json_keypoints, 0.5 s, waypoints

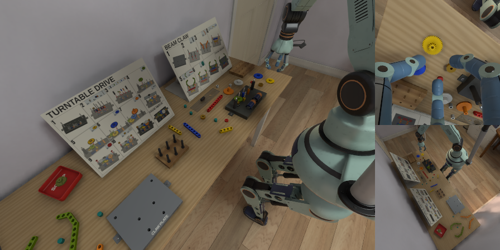R 284 -349 819, 0 1 -100, 0 100 1, 39, tips 0 -28 147, 24 14 147, -24 14 147. Base. Camera 108 572 1355, 44 -48 -76, -79 -62 -6
{"arm": {"points": [284.2, -350.8, 939.4, 284.3, -379.1, 819.1, 284.2, -319.9, 819.8], "thumb": [0.0, -27.7, 146.9], "index": [23.6, 14.1, 146.8], "middle": [-23.8, 13.9, 146.9]}, "base": [0.0, 0.0, 0.000]}

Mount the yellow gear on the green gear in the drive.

{"arm": {"points": [284.1, -359.5, 886.1, 281.9, -389.4, 766.2, 286.6, -330.2, 766.0], "thumb": [0.0, -27.8, 146.3], "index": [24.2, 13.9, 146.4], "middle": [-23.9, 14.0, 146.8]}, "base": [0.0, 0.1, 0.000]}
